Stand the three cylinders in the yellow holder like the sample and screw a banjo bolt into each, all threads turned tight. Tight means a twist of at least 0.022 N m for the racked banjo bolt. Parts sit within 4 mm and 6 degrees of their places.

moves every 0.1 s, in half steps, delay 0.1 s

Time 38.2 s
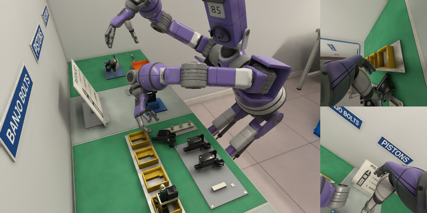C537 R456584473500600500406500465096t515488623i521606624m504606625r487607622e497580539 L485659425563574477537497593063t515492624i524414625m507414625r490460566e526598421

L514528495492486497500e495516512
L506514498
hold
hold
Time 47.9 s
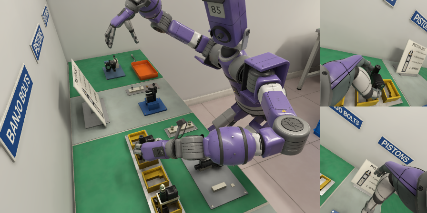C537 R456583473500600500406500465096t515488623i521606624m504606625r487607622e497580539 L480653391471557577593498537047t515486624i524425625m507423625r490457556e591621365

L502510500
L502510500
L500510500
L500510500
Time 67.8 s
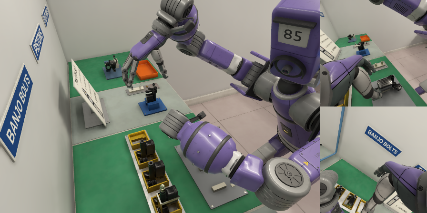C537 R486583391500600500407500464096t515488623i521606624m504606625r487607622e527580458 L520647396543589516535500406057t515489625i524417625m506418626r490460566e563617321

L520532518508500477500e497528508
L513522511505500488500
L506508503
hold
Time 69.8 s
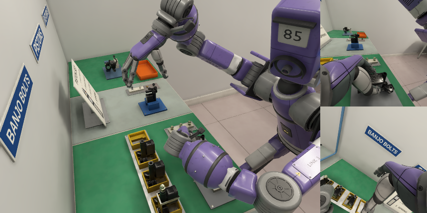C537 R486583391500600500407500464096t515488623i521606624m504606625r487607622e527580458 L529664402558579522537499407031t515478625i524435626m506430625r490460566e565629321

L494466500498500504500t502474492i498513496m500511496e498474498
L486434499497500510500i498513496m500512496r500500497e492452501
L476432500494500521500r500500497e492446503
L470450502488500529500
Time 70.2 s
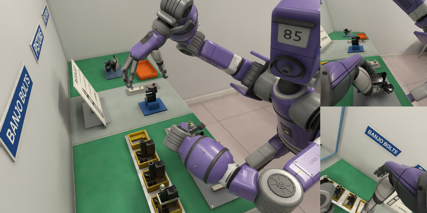C537 R486583391500600500407500464096t515488623i521606624m504606625r487607622e527580458 L528660402556580522537499407027t515475624i524435625m506431625r490460563e564624321

L468472503487500535500t503475492r500500497
L468484503485500537500
L468488503485500535500
L468490505487500535500r500499497
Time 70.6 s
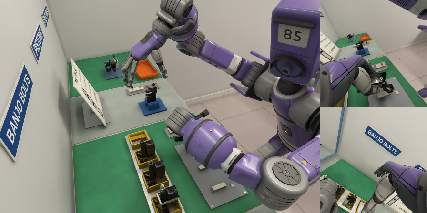C537 R486583391500600500407500464096t515488623i521606624m504606625r487607622e527580458 L520651402534593513537500407027t515475624i524435625m507431625r490459559e563615321

L468492505487500535500e500466504
L466492505485500537500
L467492509485500537500m499513495r500499499
L467494513487500535500
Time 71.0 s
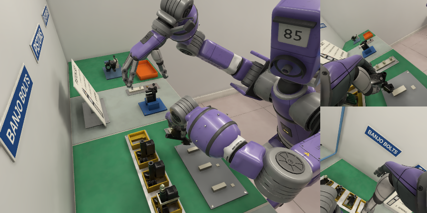C537 R486583391500600500407500464096t515488623i521606624m504606625r487607622e527580458 L512649402508600502537500407027t515475624i524435625m507431625r490459556e563609323

L463494515487500537500
L463494517485500537500
L463494519485500537500
L464494521487502535500e494474523
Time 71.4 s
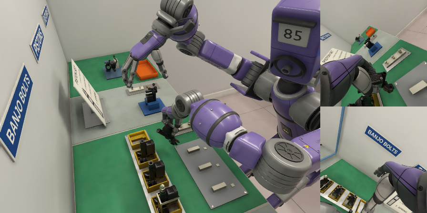C537 R486584391500600500407500464096t515488623i521606624m504606625r487607622e527580458 L504649405484599494537500407027t515475624i524435625m506431625r490458556e562604326

L460496523487500535500
L458496526485500537500
L460498527485500537500
L458498530485500537500
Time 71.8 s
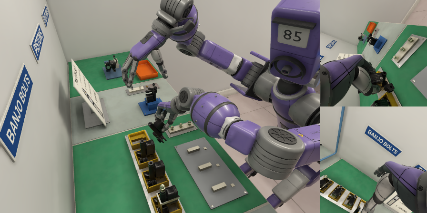C537 R486583391500600500407500464096t515488623i521606624m504606625r487607622e527580458 L495648409459590484536500407027t516475624i524435625m506431625r490458556e560600332

L458498530487500535500
L456502528487500535500
L450512524487500535500
L447522518487500533500
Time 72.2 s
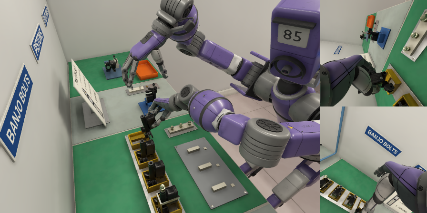C537 R486583391500600500407500464096t515488623i521606624m504606625r487607622e527580458 L484647416435571474536500407027t516475624i524435625m506431625r490458556e557601340

L456530508492500521500e486556521
L470530496497500508500e491560507
L483520493
L494508497
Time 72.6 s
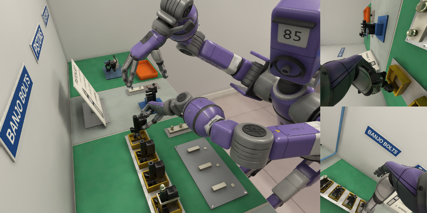C537 R486583391500600500407500464096t515488623i521606624m504606625r487607622e527580458 L474652418425559470536500407027t516475624i524435625m506431625r490458556e554611345

L500498500500500502500
hold
hold
hold
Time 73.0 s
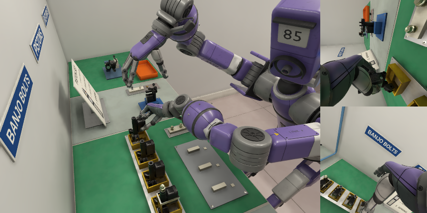C537 R486583391500600500407500464096t515488623i521606624m504606625r487607622e527580458 L473653417424558470536500407027t516475624i524435625m506431625r490458556e554612345

L502500500e500508498
L502502500500502498500e501514494
L502504500e500514498
L500508502e500514500
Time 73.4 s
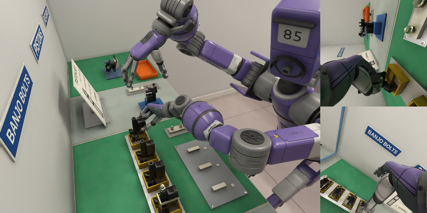C537 R486583391500600500407500464096t515488623i521606624m504606625r487607622e527580458 L474653417424559471536500407027t516475624i524435625m506431625r490458556e554614344

L500510502e500516500
L500510500e498516502
L500510500e500516500
L502512500e500518500
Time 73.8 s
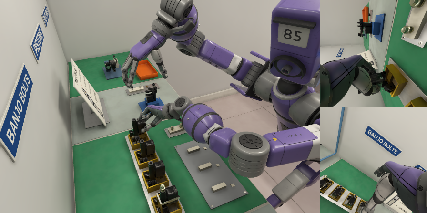C537 R486584391500600500407500464096t515488623i521606624m504606625r487607622e527580458 L474656417424559471536499407027t516475624i524435625m506431625r490458556e554617344

L502510500e500516500
L500512500e502518498
L500510500e502516498
L500510500e500516502
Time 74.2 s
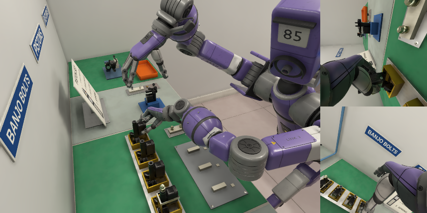C537 R486583391500600500407500464096t515488623i521606624m504606625r487607622e527580458 L473658417424559471535500406027t516475624i524435625m506431625r490458556e554621344

L500510500
L500510500
L502510500
L502510500
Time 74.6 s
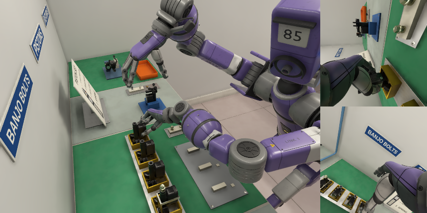C537 R486583391500600500407500464096t515488623i521606624m504606625r487607622e527580458 L473661417424559471535500407027t516475624i524435625m506431625r490458556e554624344

hold
hold
Lt501484496i499508498m500509497r500499500
L500500500t500496499i500502499m500502499r500499500
Lt500501500i500499500m500499500r500501500
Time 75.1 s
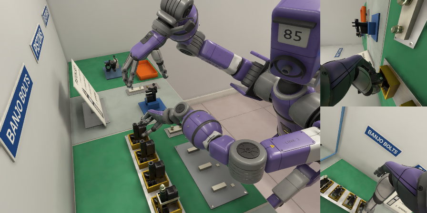C537 R486583391500600500407500464096t515488623i521606624m504606625r487607622e527580458 L474661417424558471535500406028t516475625i523435625m506431625r490457556e554625344

L500498500t500501500i500498500m500498500r500501500
L502496502t500501500i500498500m500498500
L504494502t500502500i500498500m500498500
L510490505t500506500i500492500m500494500r500501502
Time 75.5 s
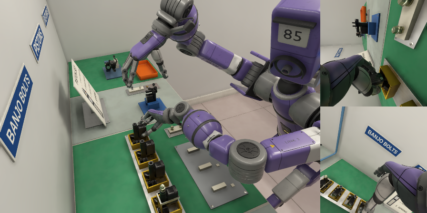C537 R486583391500600500407500464096t515488623i521606624m504606625r487607622e527580458 L474661418424558471535499407033t516478625i524432625m506429625r490458556e554624344

L519484506i500493500m500496500r500501505
L537468509502498500500t500503500i500494500m500498500r500501505
L550454504504496496500i500498500r500501506
L559458481509488489500r500501505
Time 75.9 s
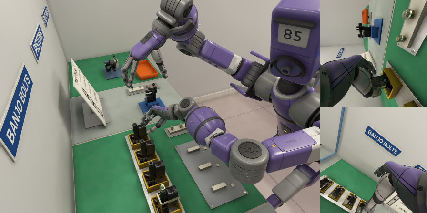C537 R486583391500600500407500464096t515488623i521606624m504606625r487607622e527580458 L478657419424559471536500407043t515483625i524425625m506424625r490459560e554623343

L558474455515480485500t500499500r500500504e514486455
L557490441519476482500e518494450
L551496438518474480500r500500501
L551498434518474478500
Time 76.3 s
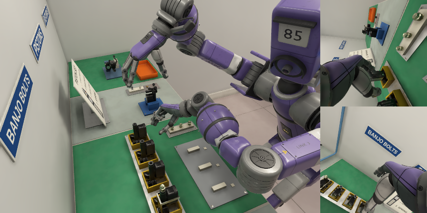C537 R486583391500600500407500464096t515488623i521606624m504606625r487607622e527580458 L493651409436570468549506413043t515482625i524424625m506425625r490460565e557620334

L551498434518474480500
L551498432518474480500
L549498432518472478500e533502443
L549500434518474478500e536500447
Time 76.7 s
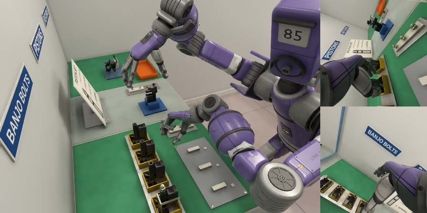C537 R486583391500600500407500464096t515488623i521606624m504606625r487607622e527580458 L504651395453582469565509425042t515482625i524424625m506425625r490460566e563622322

L549500434518474480500e540502447
L549498432518474480500
L550498430518474480500
L549498432518474480500
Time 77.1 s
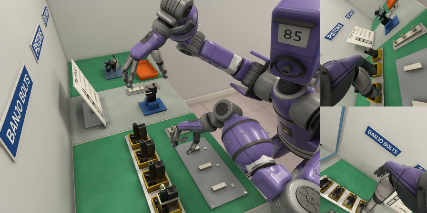C537 R486583391500600500407500464096t515488623i521606624m504606625r487607622e527580458 L515651381471592474580508440042t515482625i524424625m506425625r490460566e572622311

L549500434518474478500
L551508436518474478500
L551518440517476483500e564506455
L545536462513484487500
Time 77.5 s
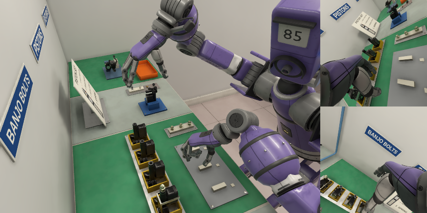C537 R486583391500600500407500464096t515488623i521606624m504606625r487607622e527580458 L527652367489598483590503457042t515482625i524424625m506425625r490460566e584624300

L535546487
L520534498502498496500
hold
L500502500
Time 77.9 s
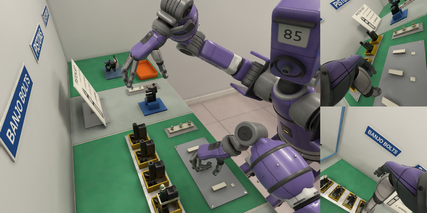C537 R486583391500600500407500464096t515488623i521606624m504606625r487607622e527580458 L533659364495599488593500462042t515482625i524424625m506425625r490460566e592628295

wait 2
B500498500
B500494500
B500490500
B500485500
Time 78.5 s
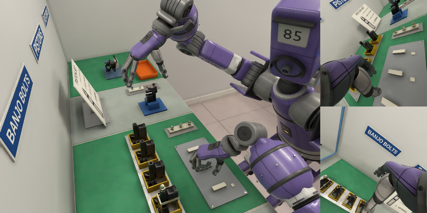C537 R486583392500600500407500464096t515488623i521606624m504606625r487607622e526580459 L533660364495599488593500462042t515482625i524424625m506425625r490460566e592628296

B500481500
B500478500
B500475499
B500471499
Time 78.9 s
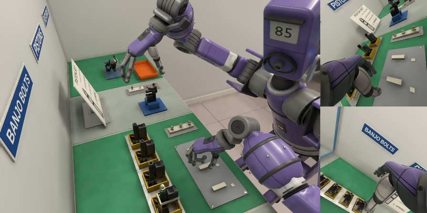C537 R483583399500600500407500464096t515488623i521606624m504606625r487607622e524580466 L530660372495599487593500462042t515482625i524424625m506425625r490460566e589628303

B500468500
B500466500
B500465499
B501464499
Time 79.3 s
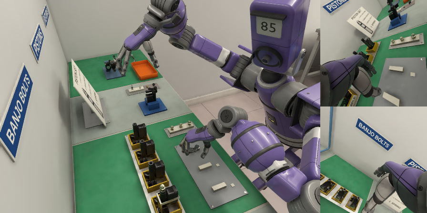C537 R478583412500600500407500464096t515488623i521606624m504606625r487607622e519580478 L525659385495599487593500462042t515482625i524424625m506425625r490460566e584628315

B501462500
B500461500
B500462499
B500462499
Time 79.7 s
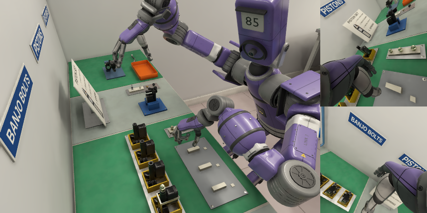C537 R472584427500600500407500464096t515488623i521606624m504606625r487607622e513580494 L519660400495599487592500462042t515482625i524424625m506425625r490460566e578628330

B500462500
L498500500 B500464500
B500466499
B500468499
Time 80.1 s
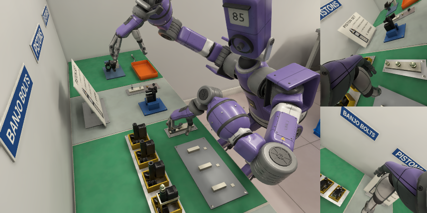C537 R466583443500600500407500464096t515488623i521606624m504606625r487607622e507580509 L513659415495599487592500462042t515482625i524424625m506425625r490460566e572628345

B500471500
B500474500
B500477500
B500481500
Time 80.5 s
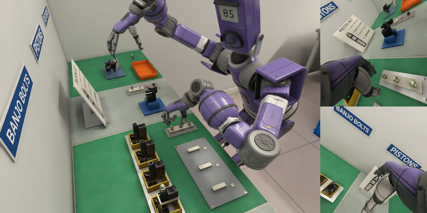C537 R462583453500600500406500465096t515488623i521606624m504606625r487607622e503580521 L509659426495599487592500462042t515482625i524424625m506425625r490460566e567628358

B500484500
B500488500
B500493500
hold
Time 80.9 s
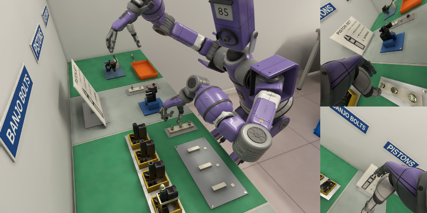C537 R459583461500600500406500465096t515488623i521606624m504606625r487607622e500580528 L506659434495599487592500462042t515482625i524424625m506425625r490460566e565628364

hold
hold
hold
hold
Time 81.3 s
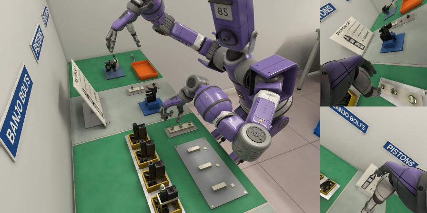C537 R459583461500600500406500465096t515488623i521606624m504606625r487607622e500580528 L506659434495599488592500462042t515482625i524424625m506425625r490460566e565628365

L501512492t500494500i500505500m500505500
L503522484500498500500
L503528488i500505500m500505500
L502528496t499495500i500505500m500505500
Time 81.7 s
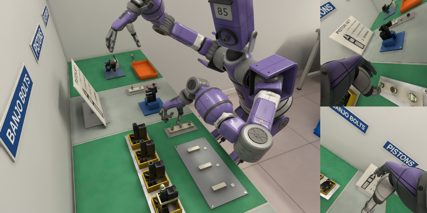C537 R459583462500600500406500465096t515488623i521606624m504606625r487607622e500580528 L506662432495599487593500462035t516478625i524428625m506428625r490460566e566629364

L500526500t499495500i500505500m500505500
L500524500t500495500i500505500m500505500
L500518498t500495500i500505500m500505500
L500512498t500495500i500505500m500505500
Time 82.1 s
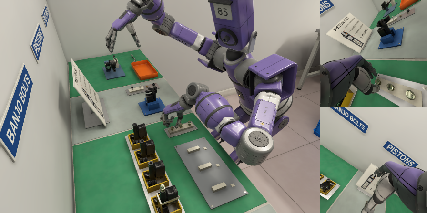C537 R459583462500600500406500465096t515488623i521606624m504606625r487607622e500580528 L507667432495599487593500462023t515472625i524434625m506434625r490460566e568632364

L500508500t500495500i500505500m500505500
Lt500495500i500505500m500505500
L500502502t500495500i500505500m500505500
Lt500500499i500501500m500505500
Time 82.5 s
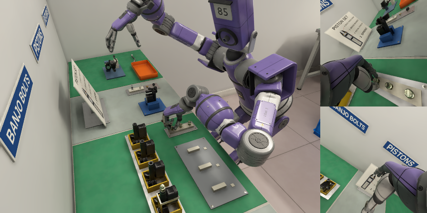C537 R459583462500600500406500465096t515488623i521606624m504606625r487607622e500580528 L507669432495599487593500462012t515467625i524439626m506440625r490460566e569633364

Lt500497499i500502499m500501500
Lt501491498i499504499m500502499
Lt502486496i499506498m500503498r500500497
hold
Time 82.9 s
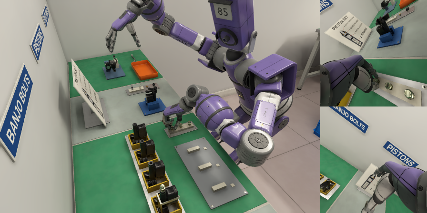C537 R459583462500600500406500465096t515488623i521606624m504606625r487607622e500580528 L507669432495599487593500462010t515466625i524441626m506443626r490460566e568633364

Li499507498m500504498r500500497
Lm499505498r500500497
L500490500
L500470498t502488496r500500497
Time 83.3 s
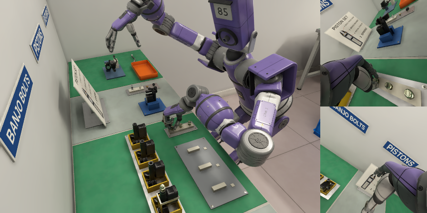C537 R459583462500600500406500465096t515488623i521606624m504606625r487607622e500580528 L507669432495599487593500462008t515465624i524441626m507442625r490460563e568633364

L495454486500492500500t502488496i498508497m500504498r500499497
L489448463500480500500
L481450443500472500500t502488496i498509497r500499498
L478456432498466500500r500499498e513468489
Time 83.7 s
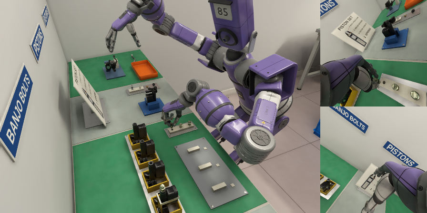C537 R459583462500600500406500465096t515488623i521606624m504606625r487607622e500580528 L506661428496599487595500469007t514464624i525441626m506444625r490459558e568629363

L478460428498464500500t502487496e515470489
L478462428500464500500
L478462428500464500500t503487496m500504498r500499499
L478462426500462500500i497509497
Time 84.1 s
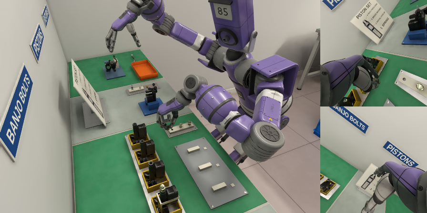C537 R459583462500600500406500465096t515488623i521606624m504606625r487607622e500580528 L501652413499599486600500494007t514464624i525441626m506444625r490458557e571623361

L478460428498462502500t503486496m500505498
L478462428498464500500
L478462428498464500500
L478466428500464500500
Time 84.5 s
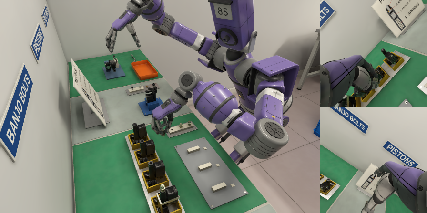C537 R459583462500600500406500465096t515488623i521606624m504606625r487607622e500580528 L497645399502599487598500518007t514464624i524440626m506444625r490457556e572619360

L478470430500464500500
L478476430498464500500e488482505
L478484430498464500500i498511496e490480505
L478492432498464502500e490492505
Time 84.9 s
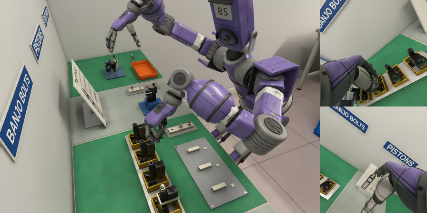C537 R459583462500600500406500465096t515488623i521606624m504606625r487607622e500580528 L492637382507599488588500547007t514464624i524440626m506444625r490457556e570616361

L480498433498464502500e485496507
L481504439498468500500e487498507
L486508453498474500500
L492516471500484500500
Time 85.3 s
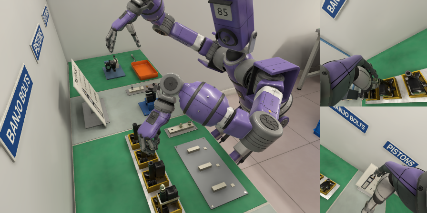C537 R459583462500600500406500465096t515488623i521606624m504606625r487607622e500580528 L487636368509599490573500568007t514464625i524441626m506444625r490457556e567614363

L497516486500492500500
hold
L500502500
hold
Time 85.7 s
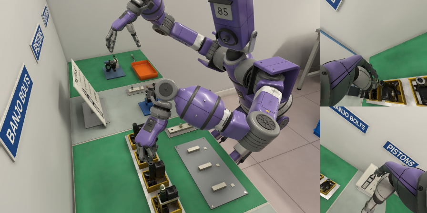C537 R459583462500600500406500465096t515488623i521606624m504606625r487607622e500580528 L486639364510599491567500574007t514464625i524441626m506444625r490457556e566615363

hold
L498502502
L498506504
L498506504
hold
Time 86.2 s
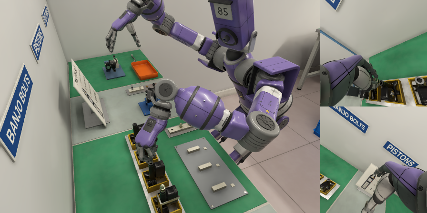C537 R459583462500600500406500465096t515488623i521606624m504606625r487607622e500580528 L486640364510599491567500574007t514464625i524441626m506444625r490457556e566615363

hold
hold
L500502500504500504500
L500504500508500505500
L500506498
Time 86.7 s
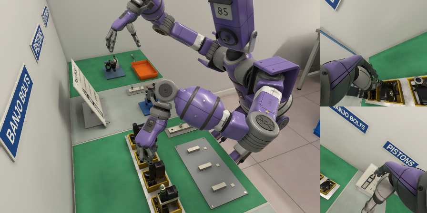C537 R459583462500600500406500465096t515488623i521606624m504606625r487607622e500580528 L486640364509599492567500574007t514464625i524441626m506444625r490457556e566616363

L500504500498500500500
L500504502492500499500
L500504504490500499500
L500504502488500501500
